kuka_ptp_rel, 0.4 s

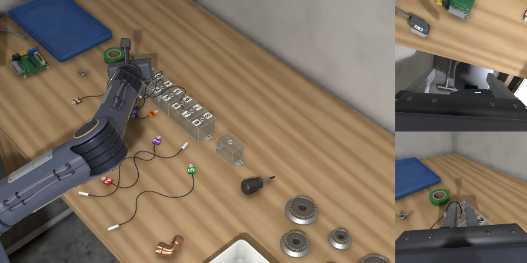R joints 21 56 41 77 -27 4 -41, 733 -75 68, 74 55 -40, 64 -76 13, 16. L joints -28 12 -13 97 -17 77 20, 409 180 150, 0 0 -100, 0 -100 0, 110. Torso joints 372. Camera -227 -1017 1191, 55 41 -72, 61 -79 2

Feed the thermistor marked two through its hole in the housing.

R: PTP_REL {A1 -1.15, A2 -1.39, A3 -1.68, A4 0.12, A5 0.54, A6 1.15, A7 0.91}
